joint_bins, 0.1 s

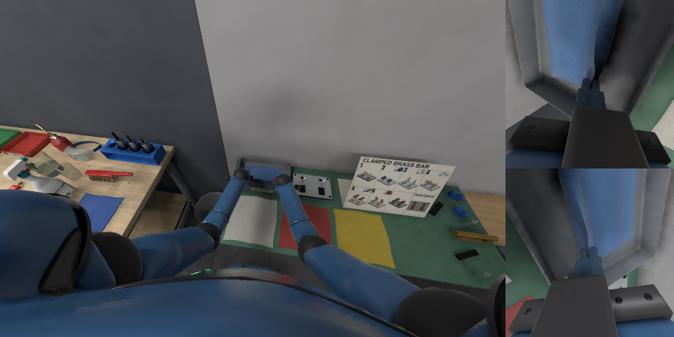R joints -19 19 62 -12 -53 -66, 630 -69 872, 50 0 -87, 87 0 50, 2. L joints -11 16 66 -7 -53 -76, 631 128 871, 50 0 -86, -86 0 -50, 2. Torso joints 815. Base. Head 9 54. Camera 102 11 1731, 57 9 -81, 15 -99 0

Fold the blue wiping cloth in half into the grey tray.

128 128 128 128 127 128 0 128 128 128 129 126 127 0 128 128 128 128 128 128
